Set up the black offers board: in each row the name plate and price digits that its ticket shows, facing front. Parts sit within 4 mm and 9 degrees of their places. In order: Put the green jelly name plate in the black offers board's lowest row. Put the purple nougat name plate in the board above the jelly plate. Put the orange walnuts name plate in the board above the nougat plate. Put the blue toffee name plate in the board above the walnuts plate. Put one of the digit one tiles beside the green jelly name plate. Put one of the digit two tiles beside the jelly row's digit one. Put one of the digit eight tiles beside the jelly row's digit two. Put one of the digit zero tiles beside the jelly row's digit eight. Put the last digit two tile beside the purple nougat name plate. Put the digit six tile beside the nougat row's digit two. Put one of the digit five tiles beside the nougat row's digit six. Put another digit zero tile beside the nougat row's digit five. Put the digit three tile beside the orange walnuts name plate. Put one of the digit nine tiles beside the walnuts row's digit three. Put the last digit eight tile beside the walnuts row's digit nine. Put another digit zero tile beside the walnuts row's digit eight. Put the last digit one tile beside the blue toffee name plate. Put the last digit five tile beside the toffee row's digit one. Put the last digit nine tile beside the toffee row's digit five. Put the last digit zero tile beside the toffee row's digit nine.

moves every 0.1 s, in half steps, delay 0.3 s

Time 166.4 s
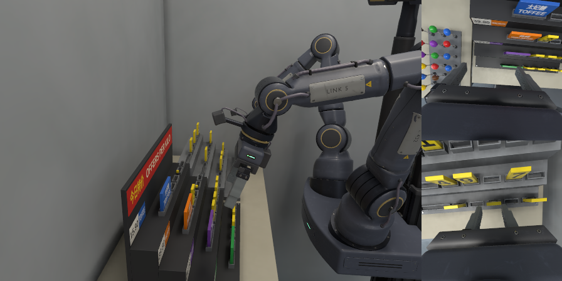C519 R537631592466594503510500600042e612520580 L516587421466594503509500600107e613517417

hold
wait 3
R502500498
R502500496
hold
hold
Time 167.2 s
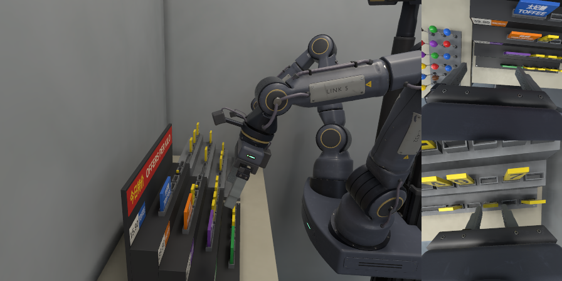C519 R537632593466594504510500600042e611521580 L516587421466594503509500600107e613517417

hold
R498510500
R492522501
R490528501
R492530501
